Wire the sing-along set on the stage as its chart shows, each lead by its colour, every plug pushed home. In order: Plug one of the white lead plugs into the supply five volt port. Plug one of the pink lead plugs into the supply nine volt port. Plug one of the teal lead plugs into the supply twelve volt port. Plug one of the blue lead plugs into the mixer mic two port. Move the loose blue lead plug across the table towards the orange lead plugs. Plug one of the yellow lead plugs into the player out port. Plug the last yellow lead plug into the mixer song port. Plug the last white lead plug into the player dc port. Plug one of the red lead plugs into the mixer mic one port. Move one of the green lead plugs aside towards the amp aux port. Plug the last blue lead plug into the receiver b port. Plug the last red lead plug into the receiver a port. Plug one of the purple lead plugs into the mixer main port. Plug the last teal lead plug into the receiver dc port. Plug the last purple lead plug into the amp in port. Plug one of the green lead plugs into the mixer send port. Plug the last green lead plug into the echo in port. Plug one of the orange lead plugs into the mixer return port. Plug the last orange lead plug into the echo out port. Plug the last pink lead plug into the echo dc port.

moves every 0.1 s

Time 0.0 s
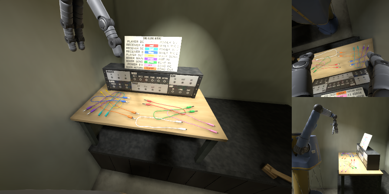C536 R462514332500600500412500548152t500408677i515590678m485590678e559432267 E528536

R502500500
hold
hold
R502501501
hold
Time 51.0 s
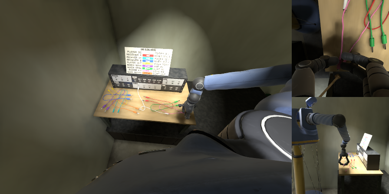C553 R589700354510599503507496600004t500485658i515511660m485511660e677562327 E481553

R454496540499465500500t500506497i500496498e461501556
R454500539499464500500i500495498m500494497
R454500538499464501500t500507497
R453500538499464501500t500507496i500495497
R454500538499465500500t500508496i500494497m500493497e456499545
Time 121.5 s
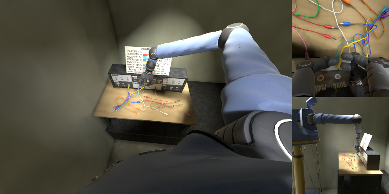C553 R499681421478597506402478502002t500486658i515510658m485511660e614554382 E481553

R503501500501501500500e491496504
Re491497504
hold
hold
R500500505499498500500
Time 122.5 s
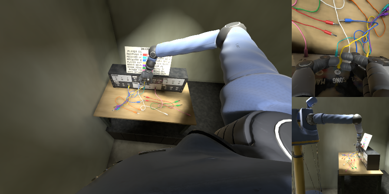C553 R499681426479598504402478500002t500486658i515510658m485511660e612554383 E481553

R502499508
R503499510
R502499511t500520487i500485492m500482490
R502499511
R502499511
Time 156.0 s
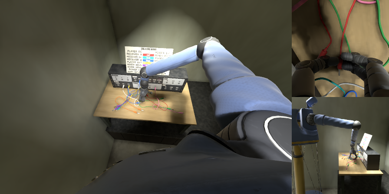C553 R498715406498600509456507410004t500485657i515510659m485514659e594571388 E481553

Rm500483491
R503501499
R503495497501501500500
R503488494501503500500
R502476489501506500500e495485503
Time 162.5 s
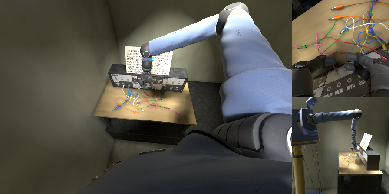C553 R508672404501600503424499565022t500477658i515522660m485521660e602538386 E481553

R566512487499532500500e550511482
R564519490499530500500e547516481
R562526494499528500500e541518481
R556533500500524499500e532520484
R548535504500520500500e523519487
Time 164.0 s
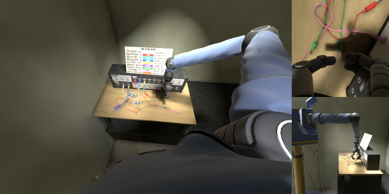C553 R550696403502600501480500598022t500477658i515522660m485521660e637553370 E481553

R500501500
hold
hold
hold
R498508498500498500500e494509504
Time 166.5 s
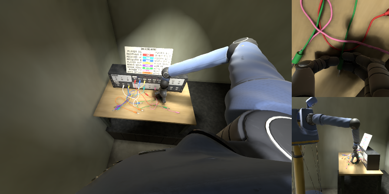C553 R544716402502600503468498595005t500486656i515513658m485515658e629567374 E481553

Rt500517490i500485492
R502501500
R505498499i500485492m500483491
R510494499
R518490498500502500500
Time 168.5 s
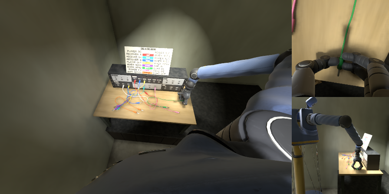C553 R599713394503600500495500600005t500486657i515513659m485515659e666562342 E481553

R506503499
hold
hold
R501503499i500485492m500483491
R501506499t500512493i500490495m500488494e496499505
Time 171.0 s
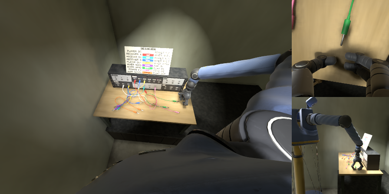C553 R600712394503600500495500600021t500478659i515521660m485521660e667561341 E481553

R497463499
R490452499e506483494
R472454498500499500500
R455465497499497500500
R443480495499496499500
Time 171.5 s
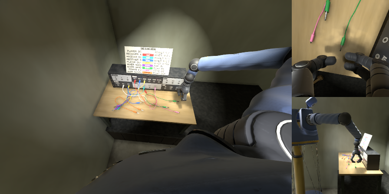C553 R586691393503600501493500600021t500478659i515521660m485521660e667555341 E481553

R437491494499496499500e461496545
R436496494500496499500e454497548
R437497494500496500500e451498546
R437498494500495500500e450501544
R437497494500495500500e446501543
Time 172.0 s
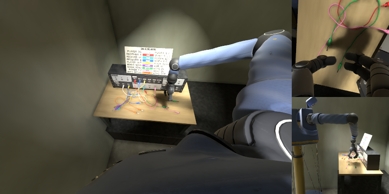C553 R556689390505600501486500599021t500478659i515521660m485521660e646555362 E481553

R437497494500496500500e441499542
R436497494500496500500e439498540
R436498495500496500500e436501536
R438501496499497500500e435504533
R437504498500497501500e433506529
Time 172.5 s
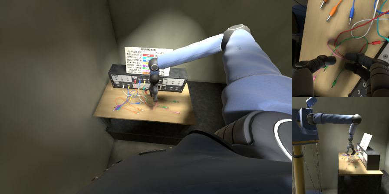C553 R518688388506600501478500598021t500478659i515521660m485521660e616554381 E481553

R438509499e433511525
R440508502500498501500e434509521
R446514502e437511517
R456512504e447509512
R466511503
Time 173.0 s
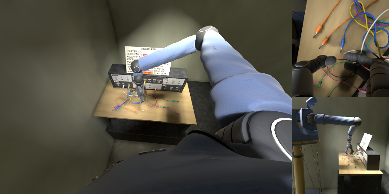C553 R490694389505600500476501597021t500478659i515521660m485521660e587560391 E481553

R479507502
R489504501
R497502500
hold
hold
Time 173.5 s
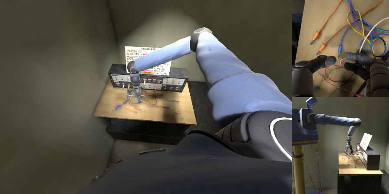C553 R485695390505600501476500597021t500478659i515521660m485521660e581562392 E481553

hold
hold
hold
R502500500
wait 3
R499508499501500500500
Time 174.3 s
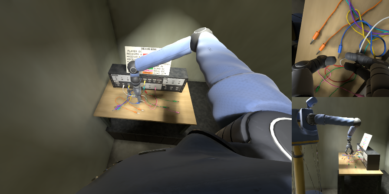C553 R485695390505600501476500597021t500478659i515521660m485521660e581562392 E481553

R496518497502499500500
R493532496502498500500e476520501
R492540496502498500500e473523501
R494537497
R499529498
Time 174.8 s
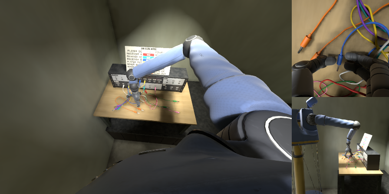C553 R482712388505600503474498596021t500478659i515521660m485521660e574571392 E481553

R501517500
R502510499
hold
hold
Rt500504500i500495500m500495500
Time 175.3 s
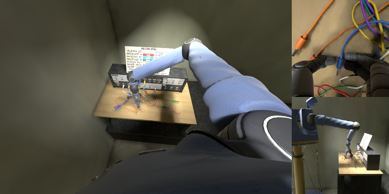C553 R481715389505600504474498596020t500478658i515521660m485521660e573574392 E481553

hold
Rm500495500
Rt500503501i500496501m500495500
Ri500496501m500495500
Rt500498501i500496501m500495500
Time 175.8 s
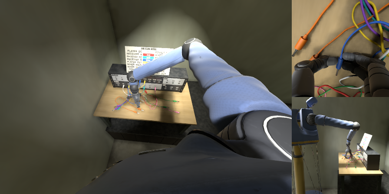C553 R481715389505600504474498596009t500482659i515514660m485514661e573574392 E481553

Rt500503498i500498499m500496498
Rt500512494i500491496m500490495
Rt500519489i500486492m500485491
Rt500520488i500484492m500483490
hold
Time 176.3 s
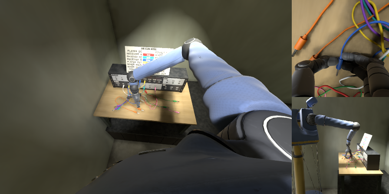C553 R481715389505600504474497596005t500485657i515512659m485512660e573574391 E481553

hold
R501495499500498500500t500519488
R500486499500495500500m500482490
R498472500500491500500e492478504
R495462501500486500500i500484491e490472504
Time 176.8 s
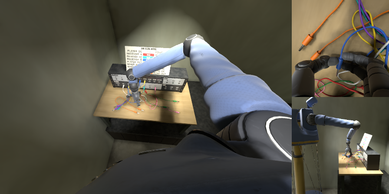C553 R481707388504600505464497593005t500485657i515512659m485513660e574570392 E481553

R490456503500478500500e485468504
R484455505499471500500e480465504
R479456508499465500500e476463504
R475458511499461500500e473463503
R473466516498459499500e469469502
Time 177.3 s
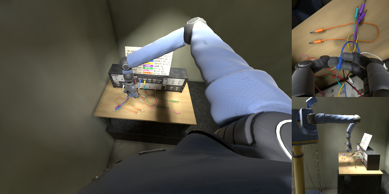C553 R470685393501600505418498557005t500485657i515512659m485512660e569552394 E481553

R470470524499460499500e465472501
R470479531499461499500e462479500
R471487536499464500500e461484499
R478498539499473500500e462492498
R487505538500483500500
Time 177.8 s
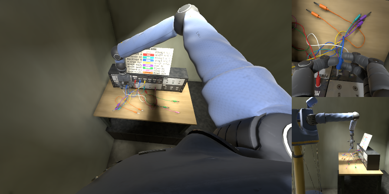C553 R456676411501600503400501500005t500485657i515512659m485513660e554539393 E481553

R495508532
R499509525501498501500
R502508516
R502505510
R502503504501500500500
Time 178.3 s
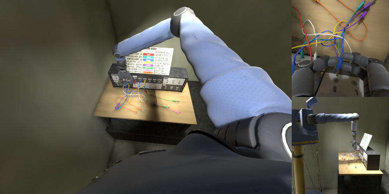C553 R454680421500600503400500496005t500485657i515512659m485513660e550542393 E481553

hold
hold
hold
hold
hold
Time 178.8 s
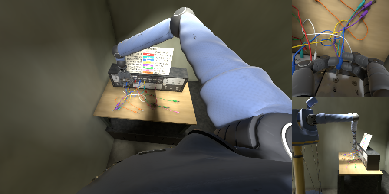C553 R455680421500600504400500496005t500485657i515512659m485513660e550543393 E481553

hold
R501501504499500500500
R502501508
R502501509
R502501507
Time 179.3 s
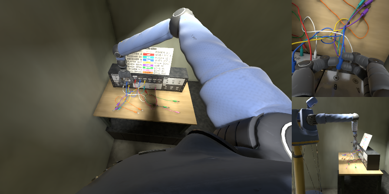C553 R455680425500600503400500496005t500485657i515512659m485513660e550543393 E481553

R502500506
R502500505
R502500506
R502500508
R502500509
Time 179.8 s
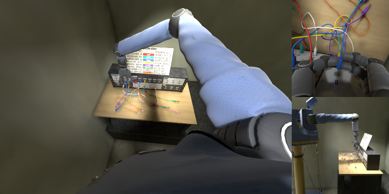C553 R455680429500600503400500496005t500485657i515512659m485512660e549544393 E481553

R502500508
R502500505
hold
hold
hold
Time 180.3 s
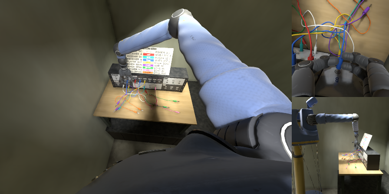C553 R455680430500600503400500496005t500485657i515512659m485512660e549544393 E481553

R502500505
R502500509
R502500511
R503500512
R503500512
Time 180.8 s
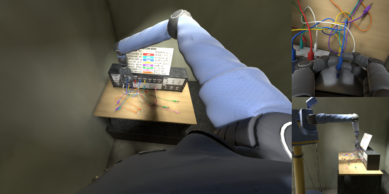C553 R456680434500600503400501496005t500485657i515512659m485512660e548545394 E481553

R502500510
R502500509
hold
hold
R502500504t500517489i500486492m500484491e489498499
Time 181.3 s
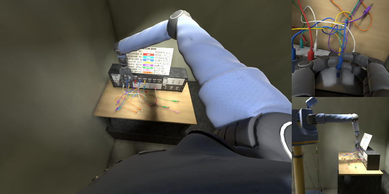C553 R455680435500600503400501496005t500485657i515512659m485512660e547545394 E481553

R501500500t500508495i500495496m500494495e490497499
R501500499t500497500i500505500m500505499
Rt500493501i500509501m500508500
Rt500493501i500509501m500509500
R502499498t500494502i500505501m500506501
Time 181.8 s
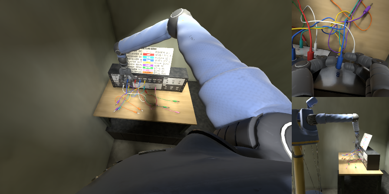C553 R455680434500600503400500496020t500478658i515521660m485521660e547544393 E481553

R502491494t500498500m500502500
R501482489
R499477475t500501500
R500476459e503485499
R510479451501498501500e512484499
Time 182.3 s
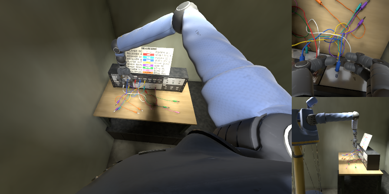C553 R455670421500600504400500496022t500477659i515521660m485522660e552538393 E481553

R525486452502496501500e524486499
R542493462503493501500e535487498
R555497472503492501500
R561500479504491502500
R563504482504490502500e556496492
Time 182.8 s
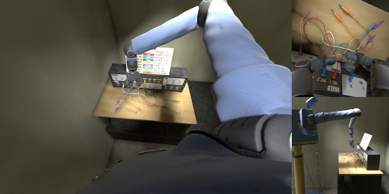C553 R476667405497599510401498484021t500477659i515521660m485522660e578531391 E481553

R561510488504490502500e553500490
R559517495505490502500e552508489
R555527502505489502500e548517489
R549535508505490503500e541523489
R532544516503493502500e521526495
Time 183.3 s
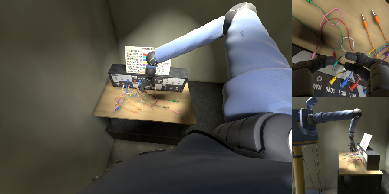C553 R504678404490598518406497465021t500477659i515521660m485522660e608537384 E481553

R515547521502496502500e501530502
R503540521502498501500e496537504
R499531516e495534504
R499521509
R500512505
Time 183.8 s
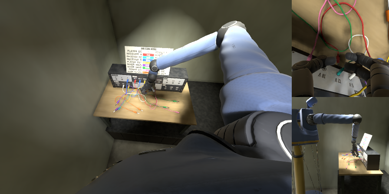C553 R507697413488597519408496461021t500477659i515521660m485522660e610553384 E481553

R501504502
R501501500500499500500
hold
hold
R501501499
hold
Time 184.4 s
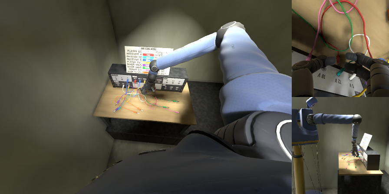C553 R507698414488597519408496460021t500477659i515521660m485522660e610553384 E481553

hold
R501501499
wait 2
R501500499
hold
R501502500
R500506503
R499512506500500501500
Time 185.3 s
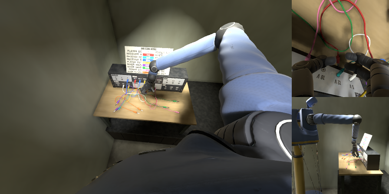C553 R507699414488597519408496460021t500477659i515521660m485522660e609554384 E481553

R498516508
R498518510
R498518510
R498518511
R498518512m500499500e482508506
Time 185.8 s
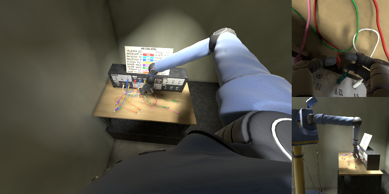C553 R505709420487597519408496460022t500477659i515521660m485522660e606560385 E481553

R498517511e482507506
R499515510501501500500e486510504
R500512507e489509503
R500508505e490505503
R501505502m500500501e490503503
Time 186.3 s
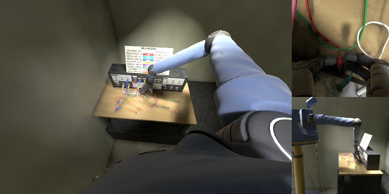C553 R504713424487597520408496461021t500477659i515521659m485521660e602563387 E481553

hold
hold
R502503501t500505500i500497502m500495500
R502502502
Rt500505500i500497502m500494500
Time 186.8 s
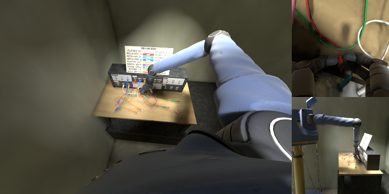C553 R504713425487597520408496461015t500481659i515518659m485519661e601563387 E481553

R503503501t500503500i500497502m500494500
Rt500503499i500496501m500494499
Rt500498499m500499499
Rt500498500i500496501
hold
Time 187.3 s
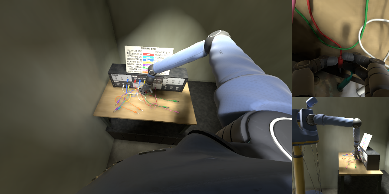C553 R504714425487597520408496461010t500482659i515512658m485516660e601563387 E481553

Ri500497502
Ri500497502
Ri500497502
Rt500502499i500502501
Rt500509496i500496499m500493497
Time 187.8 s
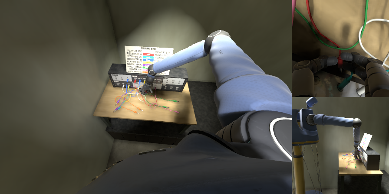C553 R504714425487597520408496461008t500482659i515510658m485516660e601563387 E481553

Rt500517490i500490495m500487493
Rt500520487i500485492m500483490
Rm500482490
R503502499
R503501495t500519487
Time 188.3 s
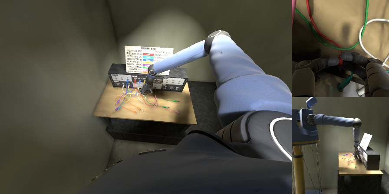C553 R504714425487597520408496461005t500485658i515509658m485515660e601563387 E481553

R503499490i500485492
R504495484
R505490479t500519488i500486493m500482491
R506482475t500516490i500488494m500485492e505488499
R507474473t500515492i500489495m500486493e507481499
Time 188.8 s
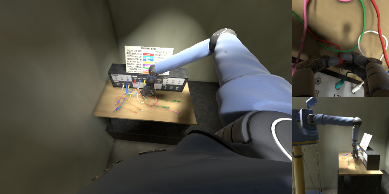C553 R506709416487597520408496461005t500485658i515509659m485515661e606561385 E481553

R507466474t500516490i500488494m500485492
R506462475500502500500t500518488i500486492m500483490
R502458478500503499500t500520487i500484491m500481489
R499458480499504498500t500521486e492474503
R489459484500506498500i500483490m500480488e478472508
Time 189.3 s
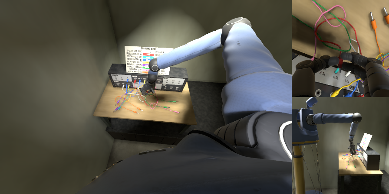C553 R506687403489597521406497466004t500485659i515509660m485515661e612550383 E481553

R480461487500508497500e462472513
R472465489500511496500e449475516
R465467493501512496500e437478518
R459475496501512496500e431481517
R456482498500510496500e426487515
